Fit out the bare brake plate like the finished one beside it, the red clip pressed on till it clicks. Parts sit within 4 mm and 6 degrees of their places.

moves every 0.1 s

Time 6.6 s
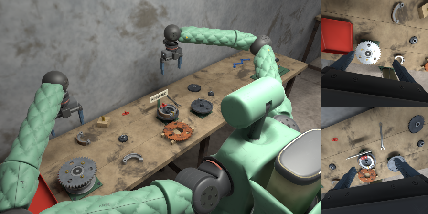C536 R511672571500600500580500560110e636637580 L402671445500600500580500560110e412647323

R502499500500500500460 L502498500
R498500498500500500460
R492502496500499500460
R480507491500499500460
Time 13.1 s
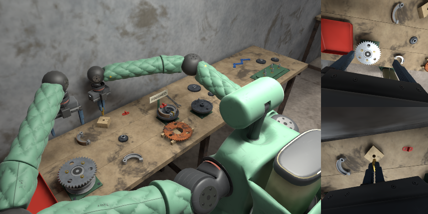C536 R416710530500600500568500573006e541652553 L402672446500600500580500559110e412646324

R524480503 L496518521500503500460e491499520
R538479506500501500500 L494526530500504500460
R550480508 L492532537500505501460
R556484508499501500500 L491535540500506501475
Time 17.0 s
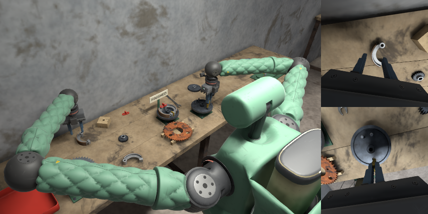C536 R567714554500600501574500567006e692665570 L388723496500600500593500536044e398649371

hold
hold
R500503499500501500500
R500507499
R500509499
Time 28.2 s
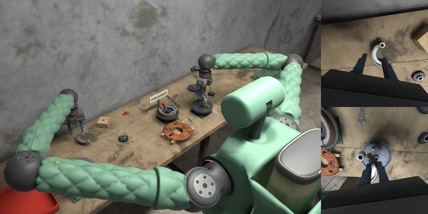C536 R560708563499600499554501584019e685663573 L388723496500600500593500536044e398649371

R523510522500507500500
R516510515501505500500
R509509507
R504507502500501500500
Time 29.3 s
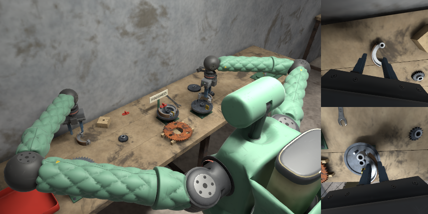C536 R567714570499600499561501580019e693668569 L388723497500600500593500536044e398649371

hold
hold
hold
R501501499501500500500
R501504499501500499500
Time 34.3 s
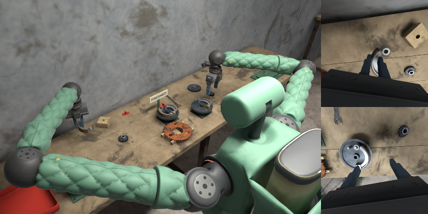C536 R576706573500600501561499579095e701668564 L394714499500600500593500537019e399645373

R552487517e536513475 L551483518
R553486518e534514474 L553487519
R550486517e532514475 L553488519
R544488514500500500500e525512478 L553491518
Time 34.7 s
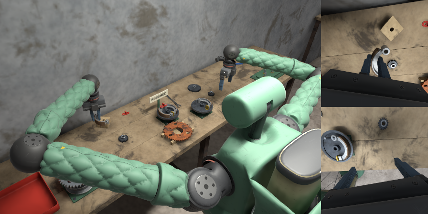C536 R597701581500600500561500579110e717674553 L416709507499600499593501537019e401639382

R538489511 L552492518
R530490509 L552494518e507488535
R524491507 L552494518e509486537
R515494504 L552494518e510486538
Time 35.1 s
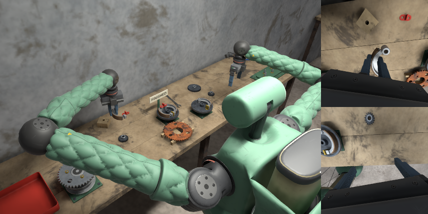C536 R611697586500600500561500579110e725677545 L437706515499600499593501537019e404633394

R510496502 L553495518e512488540
L554496518e513488541
R501498499 L552497518e514490542
L553497518e516490543
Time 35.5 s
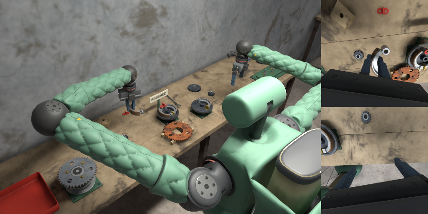C536 R613697587500600500561500579110e726678544 L459705524499600499593501537019e409627409

L552497517e518491543
L553497517e520491544
L553497518e521492546
L552498518e523493546
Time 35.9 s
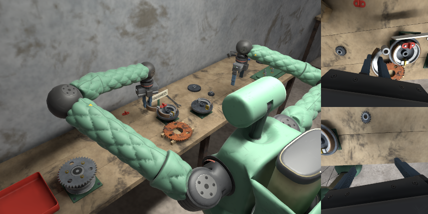C536 R613697587500600500561500579110e726678544 L481705532499600499593501537019e417622426

L552499518e525494545
L552500518e527496545
L553500518e529497546
L553499518e530498545
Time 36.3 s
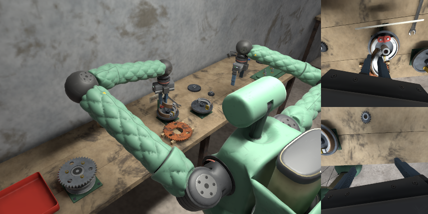C536 R613697587500600500561500579110e726678544 L503705540499600499593501537019e428619443

L553501518500500499500e532499544
L553502518e534501544
L553503518e535502543
L551503517e535504541
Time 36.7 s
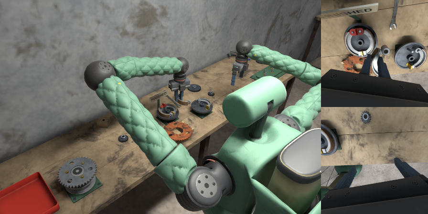C536 R613697587500600500561500579110e726678544 L525706548500600499593500537019e441617459

L549505516e536505539
L545506515e534507536
L539507513e531508532
L529508510
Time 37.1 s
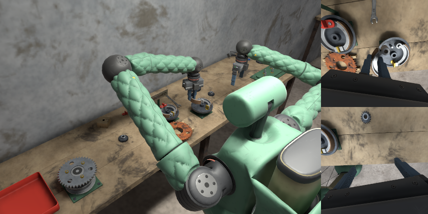C536 R613697587500600500561500579110e726678544 L544709555500600499593500537019e455618472

L521510506
L511509503
L504507500
hold
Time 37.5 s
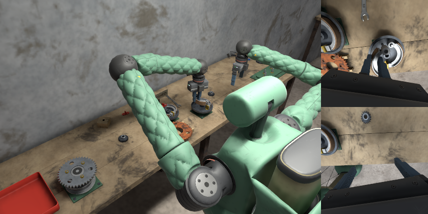C536 R613697587500600500561500579110e726678544 L549714557500600499593500537019e459620477

L500500498
hold
hold
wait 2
R499498498 L499498499
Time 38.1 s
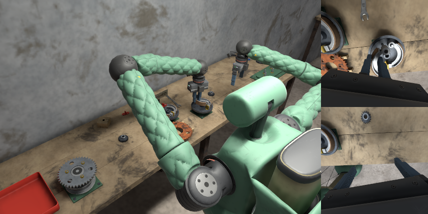C536 R613697586500600500561500579110e726678544 L550714557500600499593500537019e459620477

hold
R499497498 L499498498
L499498498
hold
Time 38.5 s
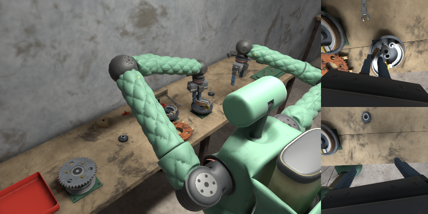C536 R613697586500600500561500579110e726678544 L549714557500600499593500537019e458620477

hold
L500501499
L500504500500499499500
L499506500
L499508499
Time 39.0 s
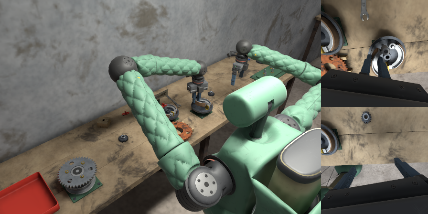C536 R613697586500600500561500579110e726678544 L549716557501600499593499538019e458622477

L500511498
L500515498e506510510
L500516499
L500514499500499500500
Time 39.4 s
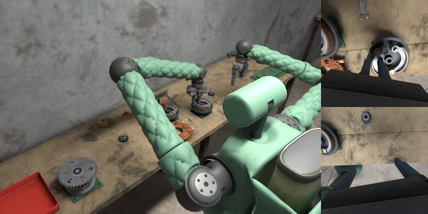C536 R613697586500600500561500579110e726678544 L549722557501600499593499538019e458624479

L500508498
L500502498
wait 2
L500499499500500500511
hold
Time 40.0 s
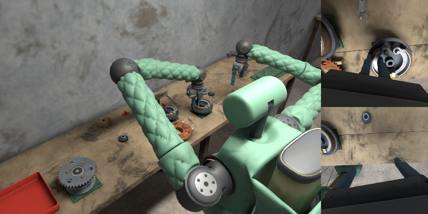C536 R613697586500600500561500579110e726678544 L549724557501600499592499539019e459625480

hold
hold
L500498498
L500497498
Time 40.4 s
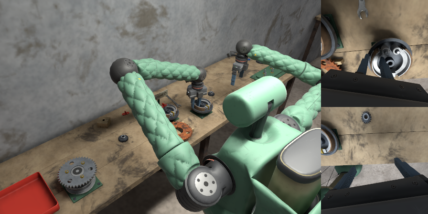C536 R613697586500600500561500579110e726678544 L549724557501600499592499539030e459625480

L500491498
L499484499
L494471499e500492495
L487463498500500500497e496488489
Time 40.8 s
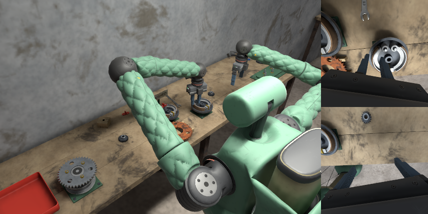C536 R613697586500600500561500579110e726678544 L548716557501600499592499538030e458622478

L472461498500499500500
L459466498500498500500
L450472499500498500500
R499499499 L447477499500498500500e476499478
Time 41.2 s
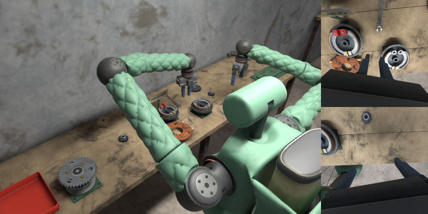C536 R613696586500600500561500579110e726678545 L531704557501600499591499541027e449618467

L447482499500498501500e478500479
L446484498500498501500e477502479
L445488498e477507480
L444490498500498500500e477508480
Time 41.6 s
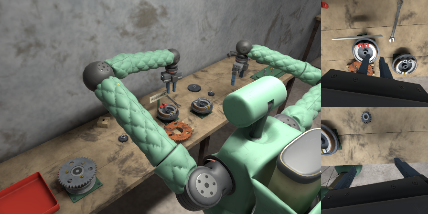C536 R613697586500600500561500579110e726678544 L509698557501600499591500543027e438617456

L443492498e479510482
L444493498501498501500e480510483
L444497498501498501500e482511484
L445499498500498501500e483512486
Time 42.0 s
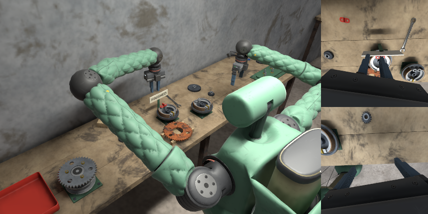C536 R613697586500600500561500579110e726678544 L485697556500600500589500545027e429620446

L443502499500498500500e483514487
L445506499500498500500e485515489
L445511499e486517491
L446516498500498501500e486520493
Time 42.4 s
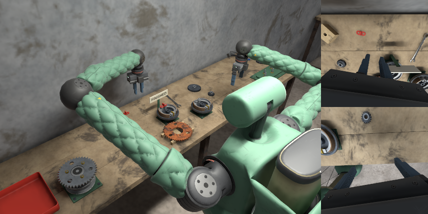C536 R613697586500600500561500579110e726678544 L462700556501600499588500547027e422625438

L452523498e487521496
L456529498500498501500e488523498
L467532499e491522503
L477533499501499500500e493521505
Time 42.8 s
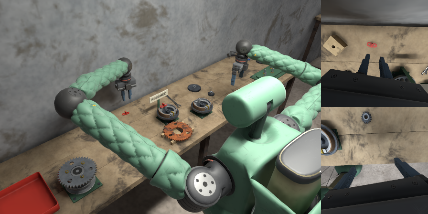C536 R613697586500600500561500579110e726678544 L446713556500600499587500549027e416633435

L488528499501499500500
L493525498
L497516498
L499510498
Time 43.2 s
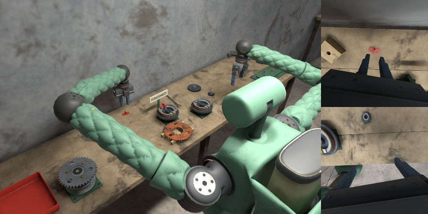C536 R613697586500600500561500579110e726678544 L443722556500600500587500550027e414638435

hold
L500500499500499500500
L500498499
hold
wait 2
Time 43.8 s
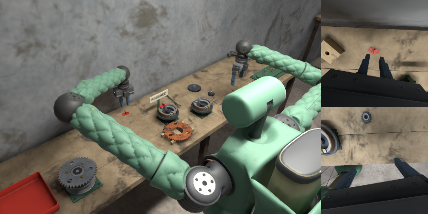C536 R613697586500600500561500579110e726678544 L444723556500600499586500551027e414639436

L499504499
L499511499
L499521498e501511510
L499526498
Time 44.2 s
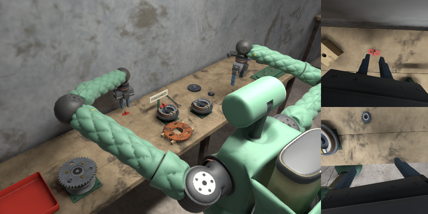C536 R613697586500600500561500579110e726678544 L443728556500600500586500551027e414641436

L499524498
L500516499500500500473
L500507499
L500503499
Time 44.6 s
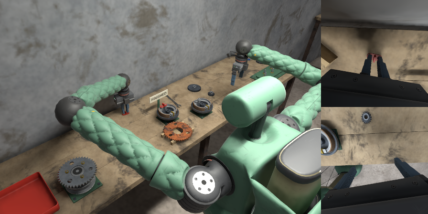C536 R613697586500600500561500579110e726678544 L443735556500600499586500551006e413644438

hold
hold
hold
L500499498
L500494498
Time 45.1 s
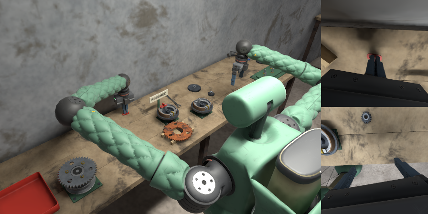C536 R613697586500600500561500579110e726678544 L443735556500600499586500551004e413644438

L500487498
L500476499e504492503
L500469499e505488502
L500468499e505489502
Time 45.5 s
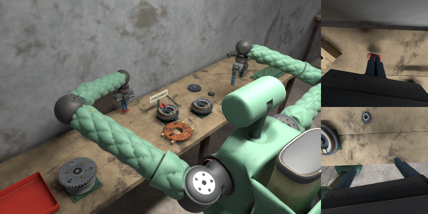C536 R613697586500600500561500579110e726678544 L443728556500600499586500551004e414640436

L500475498e504494502
L500482499
L499489499
L499494499
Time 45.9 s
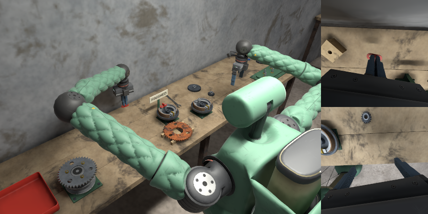C536 R613697586500600500561500579110e726678544 L443720556500600499586500551004e414637435

hold
hold
hold
L501492499
L503483499501499500500
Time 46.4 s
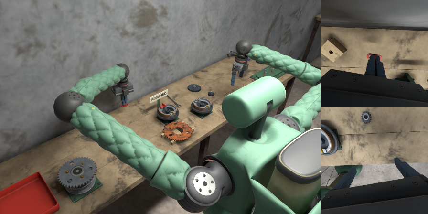C536 R613697586500600500561500579110e726678544 L443719556500600499586500551004e414637435

L509468500501498500500e507488505
L518458500500498500500e511483508
L532457502500498500500e516479513
L543463503500498500500
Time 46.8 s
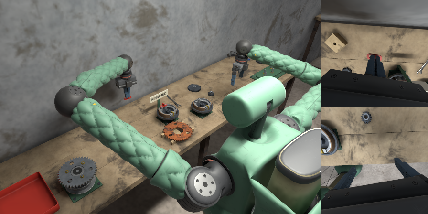C536 R613697586500600500561500579110e726678544 L450705557500600500585500553004e418629435

L551470505500497500500
L555479505500497500500e522486525
L556487504500497500500e523488527
L558490505500498500500e524490529
